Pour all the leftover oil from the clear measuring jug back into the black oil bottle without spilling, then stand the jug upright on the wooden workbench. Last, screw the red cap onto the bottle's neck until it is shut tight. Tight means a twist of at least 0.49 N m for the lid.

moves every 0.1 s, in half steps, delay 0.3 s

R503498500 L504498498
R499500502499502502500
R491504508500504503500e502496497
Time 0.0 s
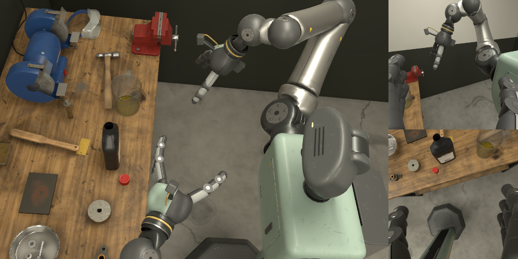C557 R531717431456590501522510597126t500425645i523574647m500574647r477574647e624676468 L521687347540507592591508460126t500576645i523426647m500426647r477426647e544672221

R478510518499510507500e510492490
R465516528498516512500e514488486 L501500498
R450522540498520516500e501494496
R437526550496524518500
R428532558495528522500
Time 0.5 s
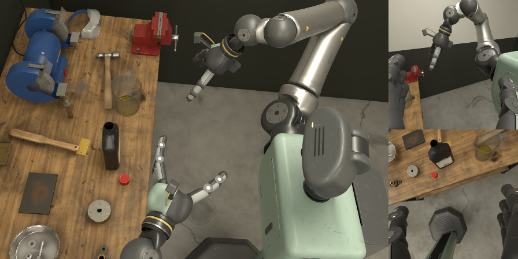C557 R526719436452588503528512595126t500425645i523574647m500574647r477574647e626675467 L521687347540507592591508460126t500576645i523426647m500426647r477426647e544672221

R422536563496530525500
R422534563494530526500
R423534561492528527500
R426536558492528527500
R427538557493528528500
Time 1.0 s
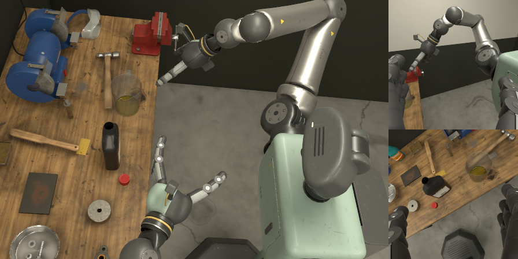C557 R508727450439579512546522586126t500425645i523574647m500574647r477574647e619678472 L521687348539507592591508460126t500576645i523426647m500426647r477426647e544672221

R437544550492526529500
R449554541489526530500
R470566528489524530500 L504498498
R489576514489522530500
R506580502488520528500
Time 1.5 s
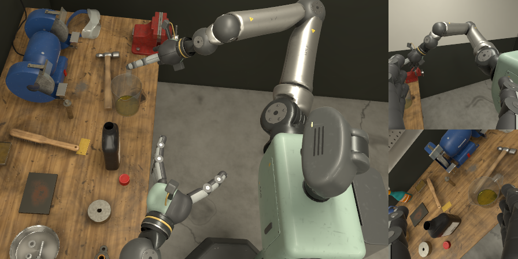C557 R487740467425562523558545568126t500425645i523574647m500574647r477574647e609691480 L521687348539507592591508460126t500576645i523426647m500426647r477426647e544672221

R517578495489518527500
R522574492489514524500
R520568491491512521500
R519562492491512521500
R518560494491510521500
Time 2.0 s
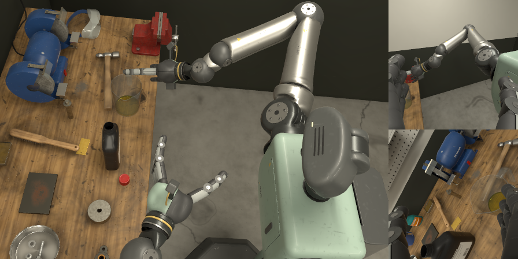C557 R488761469417545532555565552126t500425645i523574647m500574647r477574647e611695481 L521687348540507592591508460126t500576645i523426647m500426647r477426647e544672221

R519558495491510521500
R519558495491510521500
R519560495491512521500
R519560495491510521500
R521560493491510521500
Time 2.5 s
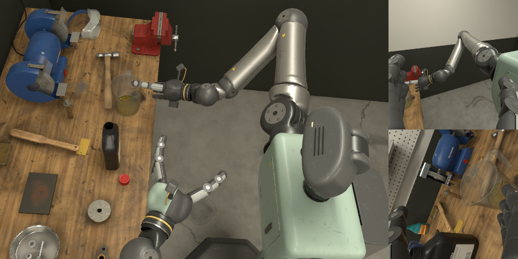C557 R492777468413535536548577542126t500425645i523574647m500574647r477574647e603705484 L521687348540507592591508460126t500576645i523426647m500426647r477426647e544672221

R516550492493508518500
R511532493497506513500e471562492
R507518498497506510500e495546493
R510510500483508512500e511528496
R507502501462510519500e507510498
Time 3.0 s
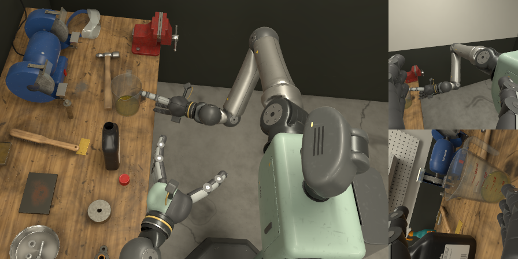C557 R497793467411522540537587532126t500425645i523574647m500574647r477574647e586729485 L521687348539507592591508460126t500576645i523426647m500426647r477426647e544672221

R503498500439514528500
R500498497419520538500
R501498498411522542500
R501498498408522542500
R503498500407522543500
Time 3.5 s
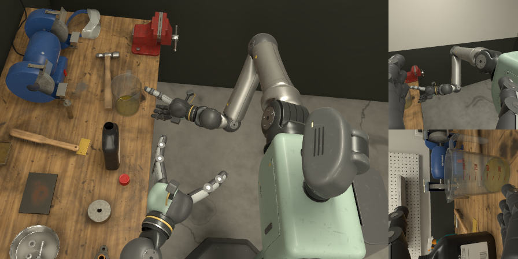C557 R498795467412521542517598488126t500425645i523574647m500574647r477574647e587733484 L521687348540507592591508460126t500576645i523426647m500426647r477426647e544673221

R504498498407522543500
R502498497407522543500
R501496498407522543500
R501498498407522543500
R502498497410522543500
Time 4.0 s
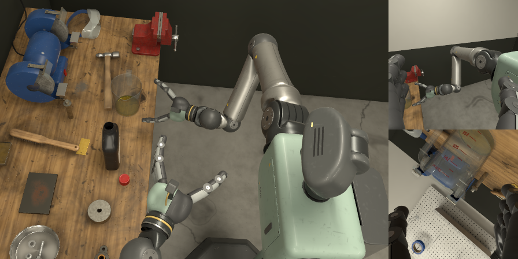C557 R497795467411521542474552418126t500425645i523574647m500574647r477574647e588733484 L521687348540507592591508460126t500576645i523426647m500426647r477426647e544673221

R502498497407522543500
R503498500407522543500
R503498500407522543500
R502498497407522543500
R502498497407522543500
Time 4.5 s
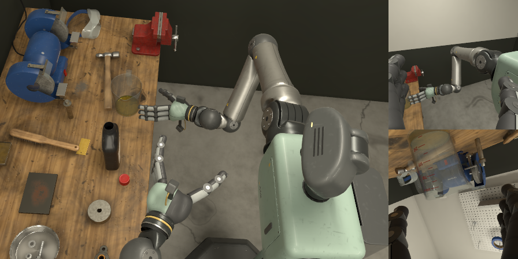C557 R497795467411521542454460421126t500425645i523574647m500574647r477574647e588733484 L521687348540507592591508460126t500576645i523426647m500426647r477426647e544673221

R503498500408522542500
R503498500408522542500
R501496498408522545500
R501498498408522545500
R501498498407522543500
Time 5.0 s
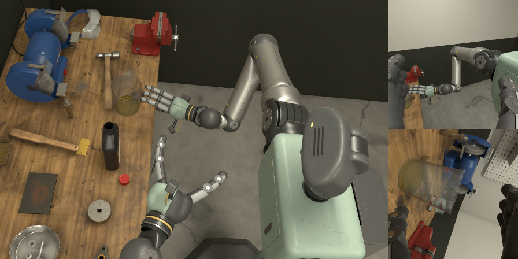C557 R498795467412521541474404494126t500425645i523574647m500574647r477574647e588733484 L521687348540507592591508460126t500576645i523426647m500426647r477426647e544673221

R502498497407522543500
R502498497407522543500
R504498498407522543500
R503498500408522542500
R501498498419520538500
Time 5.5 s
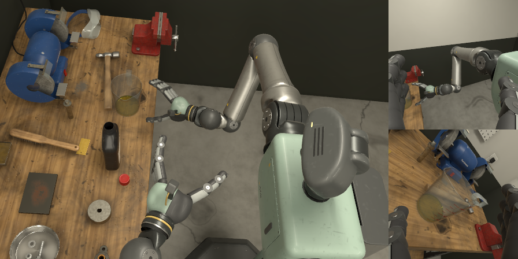C557 R497795467411521542518434572126t500425645i523574647m500574647r477574647e588734484 L521687348540507592591508460126t500576645i523426647m500426647r477426647e544673221

R501498498438516530500
R502498497462510519500
hold
R501496498496500502500
hold
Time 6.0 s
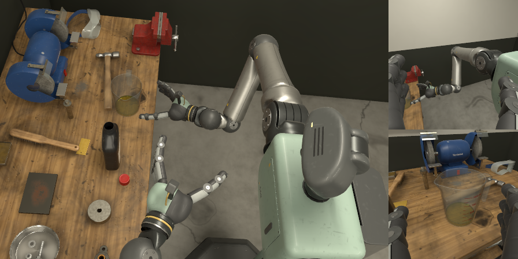C557 R497795467412521542543498590126t500425645i523574647m500574647r477574647e589734484 L521687348540507592591508460126t500576645i523426647m500426647r477426647e544673221

hold
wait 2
R504498498
R505496497
hold
hold
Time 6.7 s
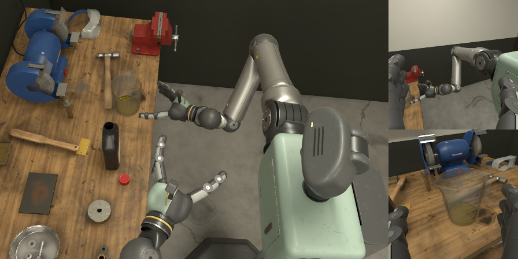C557 R497795467412521542543500590126t500425645i523574647m500574647r477574647e589733484 L521687348540507592591508460126t500576645i523426647m500426647r477426647e544673221

R500510503
R495524509e490512497
R489544514
R481560521
R475576529
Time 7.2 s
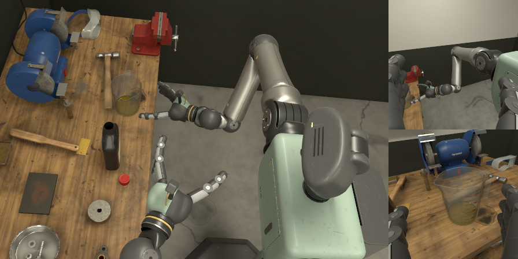C557 R497796468412521542543500590126t500425645i523574647m500574647r477574647e589734484 L521687348540507592591508460126t500576645i523426647m500426647r477426647e544673221

R467578532
R457564535
R447548535501500498500
R440528531
R438512530
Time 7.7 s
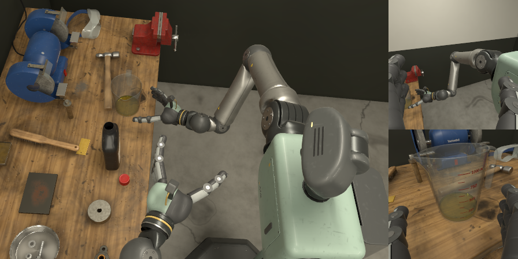C557 R488816476411520542543500590126t500425645i523574647m500574647r477574647e584746481 L521687348539507592591508460126t500576645i523426647m500426647r477426647e544672221

R446502526
R459498519
R474496510
R485496506
hold
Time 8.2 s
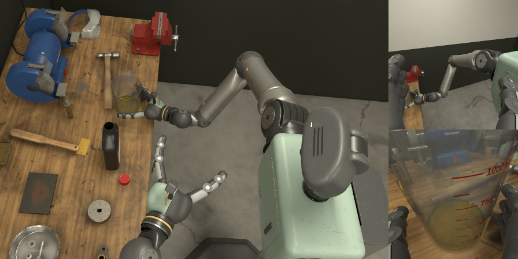C557 R473820484412520542543500590126t500425645i523574647m500574647r477574647e580750479 L521687348540507592591508460126t500576645i523426647m500426647r477426647e544672221

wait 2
Rt500503500i500497500m500497500r500497500
Rt500505500i500495500m500495500r500495500
hold
Rt500504500i500496500m500496500r500496500
Rt500503500i500496500m500496500r500496500
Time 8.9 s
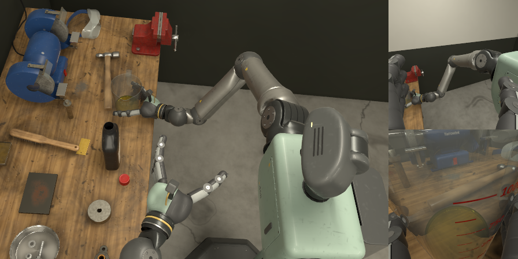C557 R471820485412521542543500590126t500426645i523572647m500572647r477572647e579750478 L521687348540507592591508460126t500576645i523426647m500426647r477426647e544672221

Rt500503500i500496500m500496500r500496500
Rt500503500i500496500m500496500r500496500
Rt500503500i500496500m500496500r500496500
Rt500503500i500496500m500496500r500496500
Rt500503499i500496499m500496499r500496499
Rt500503499i500502499m500496499r500496499
Rt500498500i500503500m500501500r500496500
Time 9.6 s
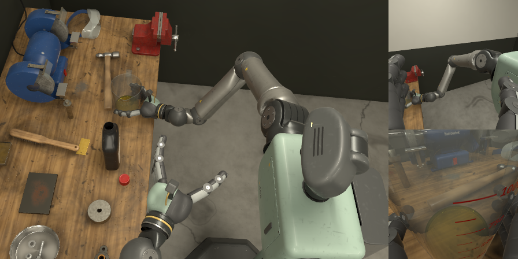C557 R471820485412521542543500590110t500434646i523562647m500562647r477562647e579750478 L521687348540507592591508460126t500576645i523426647m500426647r477426647e544672221

Rt500503501i500497501m500498501r500498501
Rt500513502i500491501m500493501r500494501
Rt500523502i500486501m500488501r500490501
Rt500525502i500487501m500487501r500487501
Rt500522502i500487501m500487501r500487501
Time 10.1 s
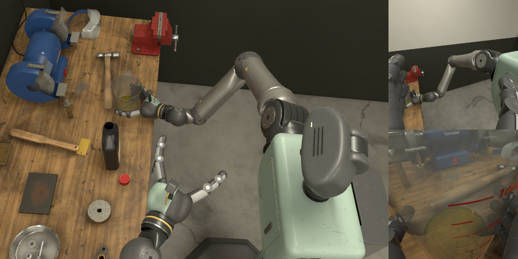C557 R471820485412521542543500590107t500435645i523561647m500560647r477559647e579750478 L521687348540507592591508460126t500576645i523426647m500426647r477426647e544672221

Ri500486501m500486501
Rt500520502
hold
hold
R501488498
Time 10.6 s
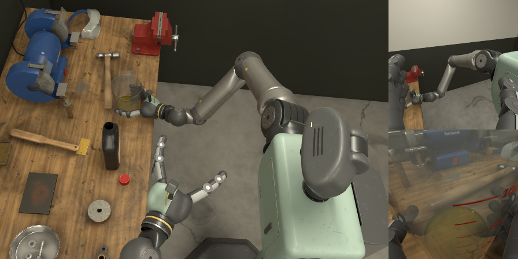C557 R471820485412521542543500590101t500440645i523559647m500559647r477558647e579750478 L521687348540507592591508460126t500576645i523426647m500426647r477426647e544672221

R501478498
R501462498
R501450498
R497434495504498501500
R490424490510494500500
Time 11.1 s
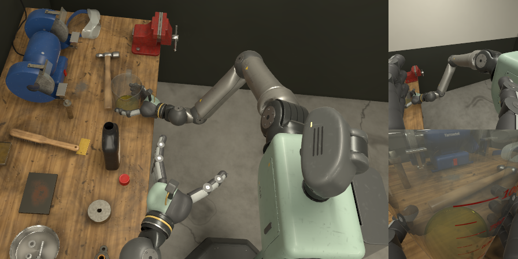C557 R471818485412521542543500590101t500440645i523559647m500559647r477558647e580747480 L521687348540507592591508460126t500576645i523426647m500426647r477426647e544672221

R481426485516492502500
R474426482520492503500
R465432477527488504500
R458434472533486503500e481498498
R461440466535486505500
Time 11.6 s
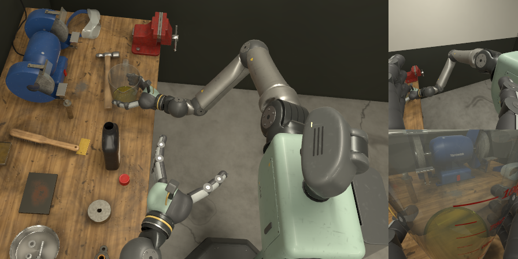C557 R467800483410517540539492592101t500440645i523559647m500559647r477558647e581738483 L521687348540507592591508460126t500576645i523426647m500426647r477426647e544673221

R466442463535486505500
R477450459535488505500
R484454456535490507500
R493464451535492507500
R501466447534494509500
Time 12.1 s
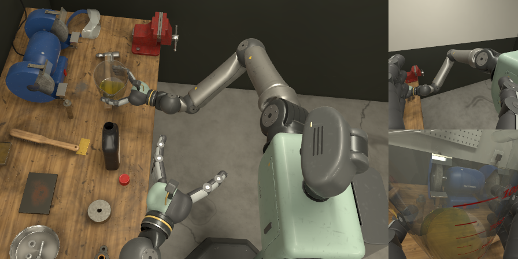C557 R457784475405503532529465589101t500440645i523559647m500559647r477558647e578739482 L521687348540507592591508460126t500576645i523426647m500426647r477426647e544672221

R504470447532494508500
R507472449531494506500
R506476457525496507500
R505482465521496506500
R504486475515496504500
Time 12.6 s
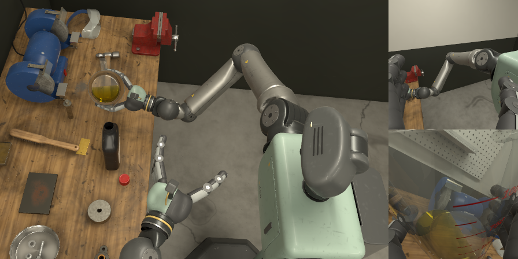C557 R455776463404489524526442577101t500439645i523559647m500558647r477558647e575743480 L521687348540507592591508460126t500576645i523426647m500426647r477426647e544672221

R502488484509498502500
R503494490
R504496495502500501500
hold
R501496498
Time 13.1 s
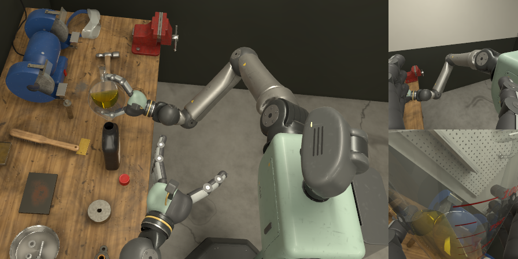C557 R456772455403482519526431567101t500439645i523559647m500558647r477558647e574746479 L521687348540507592591508460126t500576645i523426647m500426647r477426647e544672221

hold
R501494498502500501500
R500494497506500502500
R498490499515500504500
R497488500519500505500
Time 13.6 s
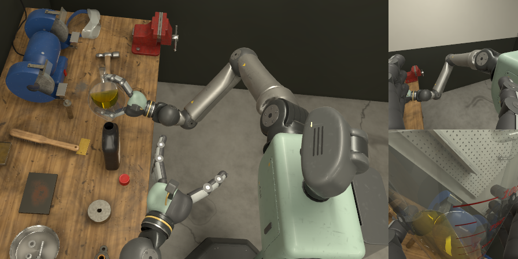C557 R456772455404481519526430567101t500439645i523559647m500558647r477558647e574746479 L521687348540507592591508460126t500576645i523426647m500426647r477426647e544672221

R496488499521500506500
R497488498521500506500
R500488497519500505500
R501488496519500505500
R502490497515500504500
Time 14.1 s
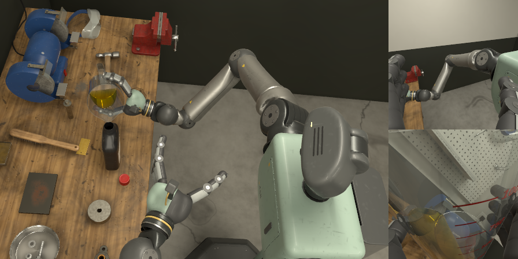C557 R454770455404475515529422555101t500439645i523559647m500558647r477558647e573748478 L521687348540507592591508460126t500576645i523426647m500426647r477426647e544672221

R504492495510500503500
R504494495508500503500
R502494497506500502500
R502494497504500501500
R502492497504500501500
